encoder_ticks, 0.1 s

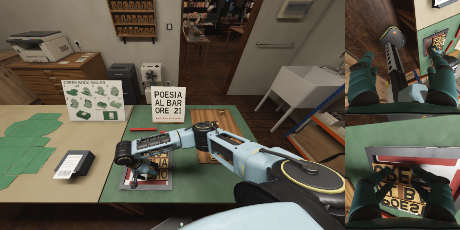R joints 58 10 -88 89 63 -102 15, 361 -16 49, -11 -25 -96, 41 87 -27, 43, tips 18 -30 131, 19 30 131, -19 30 132, -19 -29 131. L joints 95 119 -71 117 -57 109 -36, 245 434 349, 0 -39 -92, 72 -64 27, 112, tips 19 66 131, 19 -66 131, -19 -66 131, -19 66 131. Torso joints 801. Base. Camera 127 -31 655, 65 -30 -70, -42 -91 0
2712,2162,1051,3061,2760,891,2217,43,18,-30,131,19,30,131,-19,30,132,-19,-29,131,3123,3399,1237,3384,1403,3293,1643,112,19,66,131,19,-66,131,-19,-66,131,-19,66,131,801,0,0,2048

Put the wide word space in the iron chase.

2714,2281,1072,3212,2759,930,2268,43,18,-30,131,19,29,131,-19,30,132,-19,-29,131,3124,3400,1238,3386,1403,3292,1644,112,19,66,131,19,-66,131,-19,-66,131,-19,66,131,801,0,0,2048
